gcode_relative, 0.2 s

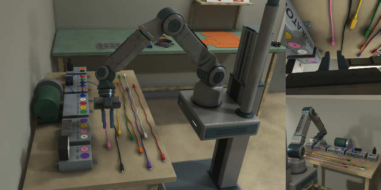R 598 199 880, 2 61 -79, -100 0 -3, 19. Base. Camera 715 1209 1580, -22 -85 -48, -97 22 5

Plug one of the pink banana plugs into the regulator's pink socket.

G91 G1 X-0.1 Y0.7 Z-4.4 A1.2 B1.2 C-1.7 S18.9
